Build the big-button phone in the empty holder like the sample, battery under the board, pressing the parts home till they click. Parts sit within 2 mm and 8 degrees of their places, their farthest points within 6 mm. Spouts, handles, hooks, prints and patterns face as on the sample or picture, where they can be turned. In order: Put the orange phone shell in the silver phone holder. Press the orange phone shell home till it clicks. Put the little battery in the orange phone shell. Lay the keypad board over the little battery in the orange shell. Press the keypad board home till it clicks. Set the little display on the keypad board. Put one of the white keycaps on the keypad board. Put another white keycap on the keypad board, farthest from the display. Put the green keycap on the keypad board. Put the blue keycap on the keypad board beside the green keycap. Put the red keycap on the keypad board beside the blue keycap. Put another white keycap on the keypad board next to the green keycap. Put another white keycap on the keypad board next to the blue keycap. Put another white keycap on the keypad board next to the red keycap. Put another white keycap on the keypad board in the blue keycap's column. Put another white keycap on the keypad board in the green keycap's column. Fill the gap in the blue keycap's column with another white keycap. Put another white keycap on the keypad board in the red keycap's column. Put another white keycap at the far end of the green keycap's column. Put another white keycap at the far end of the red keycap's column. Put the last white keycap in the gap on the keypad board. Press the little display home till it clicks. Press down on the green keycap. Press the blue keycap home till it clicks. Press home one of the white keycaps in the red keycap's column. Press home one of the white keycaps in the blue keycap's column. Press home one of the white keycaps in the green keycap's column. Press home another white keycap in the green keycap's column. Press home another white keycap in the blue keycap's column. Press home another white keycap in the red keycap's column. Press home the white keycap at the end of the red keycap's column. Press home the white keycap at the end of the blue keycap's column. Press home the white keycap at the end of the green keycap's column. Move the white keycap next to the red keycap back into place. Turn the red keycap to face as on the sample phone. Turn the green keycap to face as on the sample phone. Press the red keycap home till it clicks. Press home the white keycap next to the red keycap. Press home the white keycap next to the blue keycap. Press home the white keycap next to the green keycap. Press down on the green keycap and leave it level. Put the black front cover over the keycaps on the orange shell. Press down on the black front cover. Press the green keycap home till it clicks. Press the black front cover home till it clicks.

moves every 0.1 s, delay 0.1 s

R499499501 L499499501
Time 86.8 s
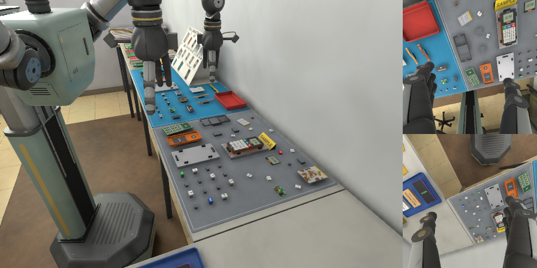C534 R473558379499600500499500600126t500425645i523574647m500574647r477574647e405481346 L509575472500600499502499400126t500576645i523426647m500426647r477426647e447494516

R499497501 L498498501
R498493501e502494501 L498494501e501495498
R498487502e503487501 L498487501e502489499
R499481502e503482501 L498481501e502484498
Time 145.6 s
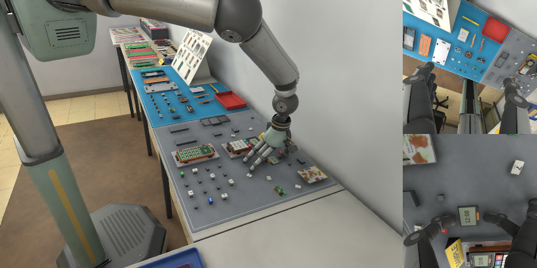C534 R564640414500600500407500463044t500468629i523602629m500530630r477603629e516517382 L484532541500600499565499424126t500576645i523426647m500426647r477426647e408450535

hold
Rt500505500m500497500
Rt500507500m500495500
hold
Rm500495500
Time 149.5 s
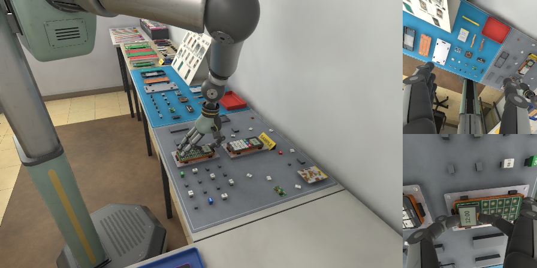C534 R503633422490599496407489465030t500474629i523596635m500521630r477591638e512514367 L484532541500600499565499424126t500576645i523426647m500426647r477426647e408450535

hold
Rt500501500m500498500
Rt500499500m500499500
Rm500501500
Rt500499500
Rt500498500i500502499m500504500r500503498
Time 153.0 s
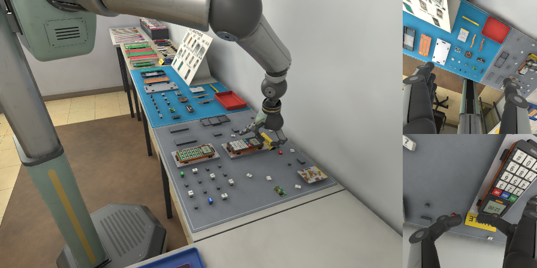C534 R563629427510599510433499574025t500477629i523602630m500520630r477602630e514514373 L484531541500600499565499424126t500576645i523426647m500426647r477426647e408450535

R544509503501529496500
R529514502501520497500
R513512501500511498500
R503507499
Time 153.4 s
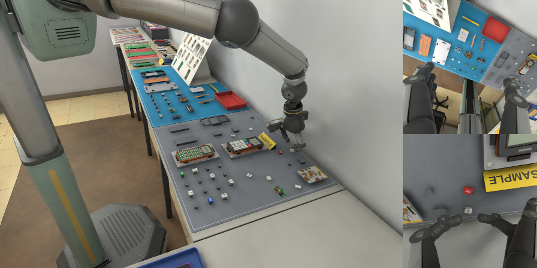C534 R584633429519598506473499596026t500478629i523602630m500521631r477601630e517522389 L484532541500600499565499424126t500576645i523426647m500426647r477426647e408450535

R499502499
hold
hold
R498499500500500499500
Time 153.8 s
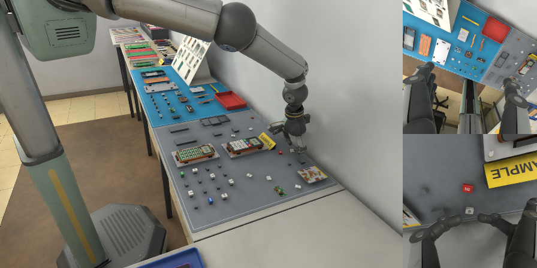C534 R585635428520598505476500597026t500478629i523602630m500521631r477601630e516524391 L484531540500600499565499424126t500576645i523426647m500426647r477426647e408450535

hold
hold
R498503500t500502500m500498500r500501499
R498507501t500505500m500495500
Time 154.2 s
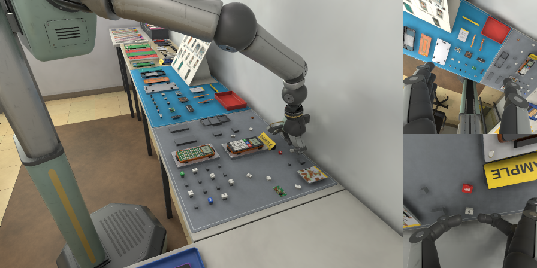C534 R585636428520598505476500597026t500478629i523602630m500521631r477601630e516524391 L484532541500600499565499424126t500576645i523426647m500426647r477426647e408450535

R497506501t500505500
R498503500t500504500m500495500
Rt500503500m500495500
R498500500t500503500m500495500
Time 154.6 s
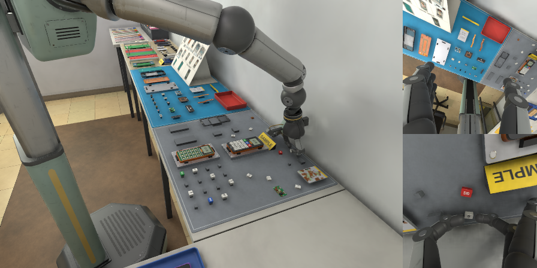C534 R585639429520598505476500597016t500482629i523602630m500516631r477601631e516526392 L484532541500600499565499424126t500576645i523426647m500426647r477426647e408450535

Rt500503500m500495500
Rt500499500m500499500
Rt500500499i500499500m500498499r500501499
Ri500498501r500499500
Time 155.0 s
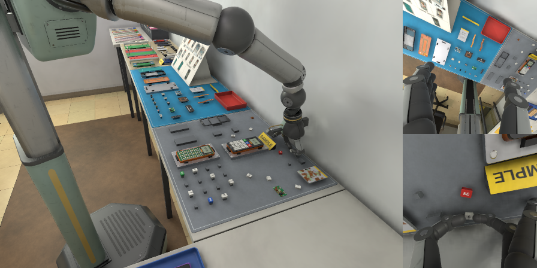C534 R585639429520598505476500597012t500483630i523602630m500512631r477601631e516526392 L484531541500600499565499424126t500576645i523426647m500426647r477426647e408450535

Rt500502499i500498502m500497499r500499501
Rr500499500
Ri500499501r500501499
hold
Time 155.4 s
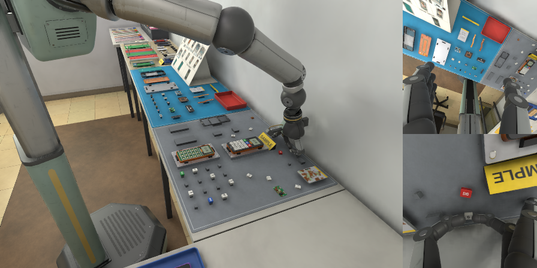C534 R585639429520598505476500597010t500483629i523600632m500511630r477598633e516526392 L484532541500600499565499424126t500576645i523426647m500426647r477426647e408450535

R498498499r500497502
R498496499
R498493500500499500500
R496485500500497500500
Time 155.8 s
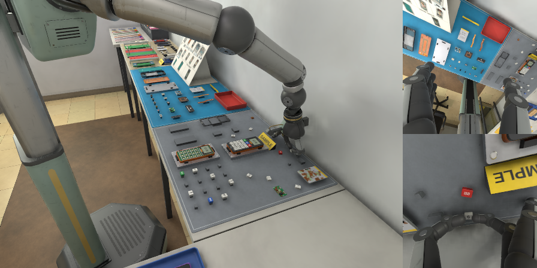C534 R585638429520598505476500597010t500483629i523599632m500511630r477595635e516526392 L484532541500600499565499424126t500576645i523426647m500426647r477426647e408450535

R493477499500494500500
R484475497500485500500
R472479496500475500500
R461486493500464500500e494480464
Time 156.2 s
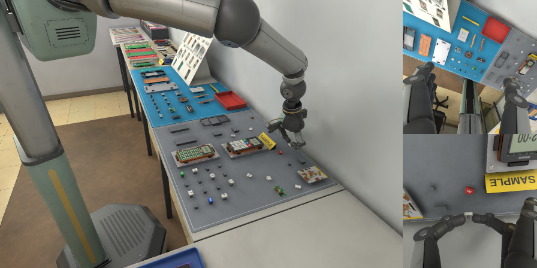C534 R580630428519598508459500591010t500483629i523599633m500511631r477595635e516520384 L484532541500600499565499424126t500576645i523426647m500426647r477426647e408450535

R453493492500454500500
R450498491500450500500
R448500491500449501500
R448499492500448501500
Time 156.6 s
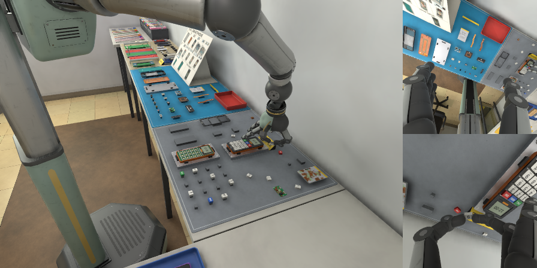C534 R560627424509598518410500544010t500483629i523599633m500511630r477595635e512512367 L484531540500600499565499424126t500576645i523426647m500426647r477426647e408450535

R448499492500448501500
R448499492500447501500
R449499493500448500500e499494496
R447500493499448500500e500496499
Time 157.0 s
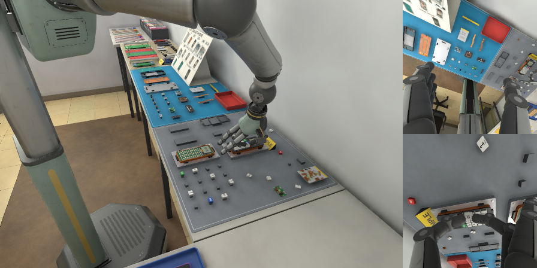C534 R537627420492598519406498466010t500483629i523599633m500511630r477595635e508510358 L484532541500600499565499424126t500576645i523426647m500426647r477426647e408450535

R448499493499448501500e500500501
R447499492499448501500e501501502
R447500492499448500500e502502504
R448500493499449500500e503506506
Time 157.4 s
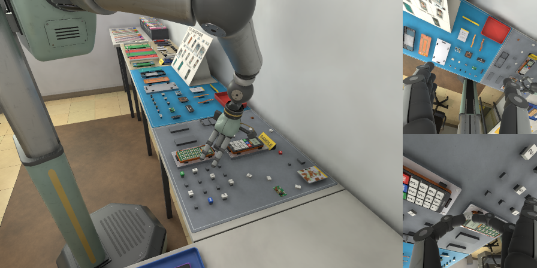C534 R514627416480598506458497409010t500483629i523599633m500511631r477595635e508509357 L484532541500600499565499424126t500576645i523426647m500426647r477426647e408450535

R451500494499452500500
R458503495499459500500
R467505496499468500500
R479506497499480501500
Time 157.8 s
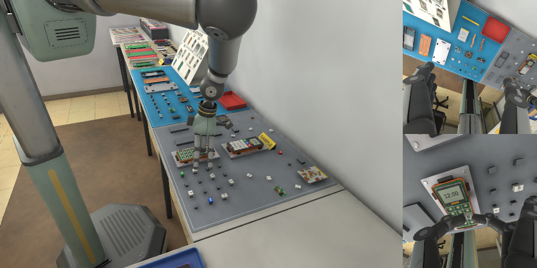C534 R495628413481598492524497403010t500483629i523599633m500511630r477595635e509511360 L484531541500600499565499424126t500576645i523426647m500426647r477426647e408451535

R489506499500491500500
R495503500500497500500
hold
hold
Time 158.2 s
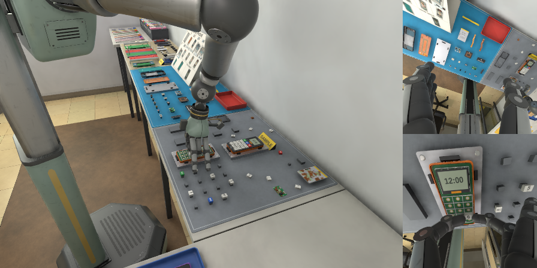C534 R490630412482598489537496407010t500483629i523599633m500511631r477595635e511513364 L484532541500600499565499424126t500576645i523426647m500426647r477426647e408451534

hold
R500502500
R500504501
R500504501
R500504500
